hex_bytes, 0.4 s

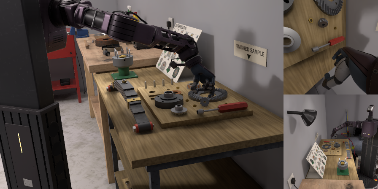R 195 404 1188, -11 73 -68, 84 43 33, 31, tips 13 9 91, 13 69 91, 5 37 63, -8 34 56, -18 32 50. Base. Camera 514, -2 31 95, 100 7 0

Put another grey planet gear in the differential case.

8D18C46ED72A8555D89DD800800800800800800800800800800800800800800800800800800
